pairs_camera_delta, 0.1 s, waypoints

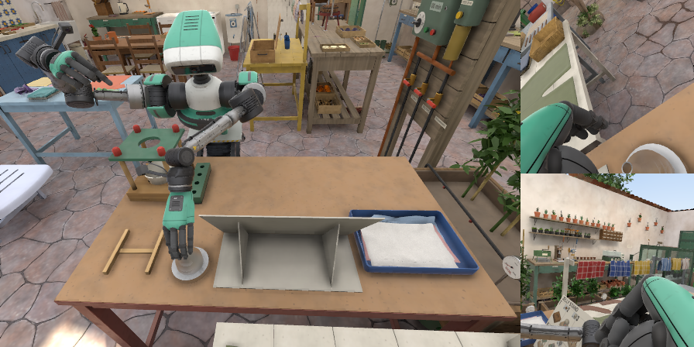R -402 -238 643, 78 49 39, 43 4 -90, 0, tips 21 44 80, 18 47 124, 6 44 75, -10 40 66, -22 38 59. L -218 175 673, 3 78 63, 2 -63 78, 96, tips 15 10 124, 21 -101 126, 4 -103 125, -12 -104 121, -28 -102 103. Base. Camera 696, -3 -77 -63

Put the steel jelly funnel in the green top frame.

R: position x=+0 y=+0 z=+0 rotation rx=-0.1 ry=-0.3 rz=+0.0 thumb thumb_x=+0 thumb_y=+0 thumb_z=+1 index index_x=+0 index_y=+0 index_z=+0 middle middle_x=+0 middle_y=+0 middle_z=+1 ring ring_x=+0 ring_y=+0 ring_z=+1 little little_x=+0 little_y=+0 little_z=+0 | L: position x=-1 y=+41 z=+33 rotation rx=-0.4 ry=+0.2 rz=+0.2 thumb thumb_x=+0 thumb_y=+0 thumb_z=+0 index index_x=+0 index_y=-1 index_z=+0 middle middle_x=+0 middle_y=-1 middle_z=+0 ring ring_x=+0 ring_y=+0 ring_z=+0 little little_x=+0 little_y=+0 little_z=+0 | base forward=-1 left=+0 turn_left=+0.0
